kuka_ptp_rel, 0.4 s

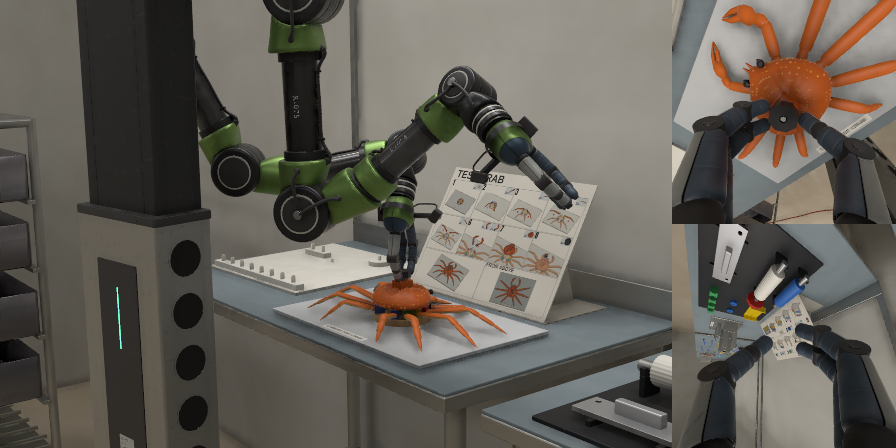R joints 62 -6 138 -40 -86 -90, 227 -642 1197, 34 -62 -70, 86 50 -3, 25, tips 0 -21 145, 12 20 147, -12 21 147. L joints -52 20 82 35 -107 86, 348 -200 992, 10 4 -99, -90 -41 -11, 30, tips 0 24 145, 12 -24 147, -12 -22 146. Torso joints 787. Base. Camera -1056 -1442 1436, 69 70 -18, 71 -70 -2

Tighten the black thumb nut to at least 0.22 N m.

R: PTP_REL {A1 0.00, A2 -0.03, A3 0.06, A4 0.00, A5 -0.01, A6 -0.01}
L: PTP_REL {A1 -0.31, A2 -3.93, A3 5.58, A4 -3.30, A5 16.29, A6 28.03}
L: GRIP(34.7)
L: SET_thumb({thumb_x 0.0, thumb_y 1.0, thumb_z 0.6})
L: SET_middle({middle_x 0.0, middle_y -1.2, middle_z 1.0})
